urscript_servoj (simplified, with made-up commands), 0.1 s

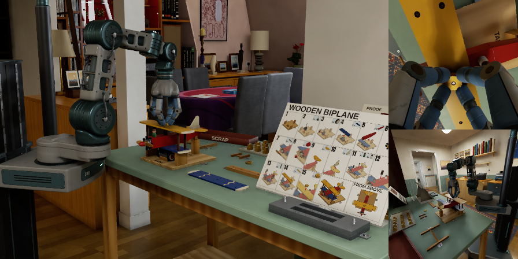R joints 17 -80 5 104 0 72 72, 375 252 167, 0 0 -100, 99 -17 0, 19, tips 0 -19 157, 19 0 157, 0 19 157, -19 0 157. Torso joints 555. Base. Camera 850 -1364 470, -21 96 -20, 98 22 0
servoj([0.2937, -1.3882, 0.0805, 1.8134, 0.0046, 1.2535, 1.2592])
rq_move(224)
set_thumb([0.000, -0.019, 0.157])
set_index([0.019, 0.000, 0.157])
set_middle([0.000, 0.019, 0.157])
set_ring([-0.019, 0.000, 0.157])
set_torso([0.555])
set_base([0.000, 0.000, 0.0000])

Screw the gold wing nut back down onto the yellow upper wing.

servoj([0.2698, -1.3540, 0.0609, 1.8344, -0.0115, 1.2482, 1.7709])
rq_move(248)
set_thumb([0.000, -0.012, 0.154])
set_index([0.007, 0.000, 0.152])
set_middle([0.000, 0.007, 0.151])
set_ring([-0.007, 0.000, 0.152])
set_base([0.000, 0.000, 0.0002])
